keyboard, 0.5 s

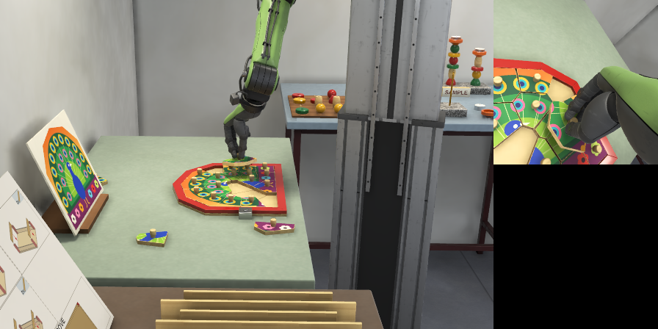R -15 547 1615, 9 99 -10, -57 13 81, 4, tips 15 36 124, 24 53 125, 6 56 125, -11 42 57. Base. Camera 1404, 0 34 94, 100 -1 0

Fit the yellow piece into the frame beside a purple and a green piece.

> x4 B 0 0 15.9
